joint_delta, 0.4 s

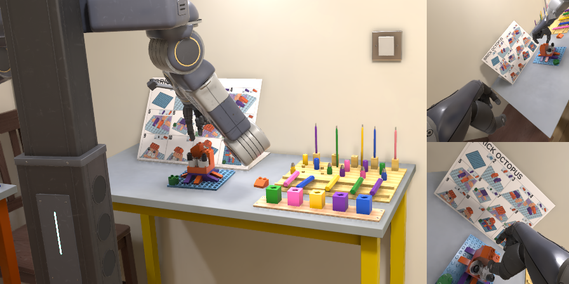R joints 42 34 -78 117 6 -98 51, 442 -117 142, 0 0 -100, 99 -12 0, 25, tips 15 19 124, 15 74 126, 7 43 74, -10 40 66, -21 39 60. L joints 82 70 -54 110 90 -93 -13, 401 321 312, 0 0 -100, -82 57 -1, 12, tips 15 -28 124, 16 -67 126, 6 -43 74, -10 -40 66, -21 -39 59. Torso joints 602. Base. Camera -1179 -675 600, 92 29 -27, 28 -96 -7

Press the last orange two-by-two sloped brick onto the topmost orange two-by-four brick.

R609509500545597539359503t500498501i500502500m500500500r500501499l500500500 L500500500501500500500501t500500500i500500500m500500500l500500500 B500500500
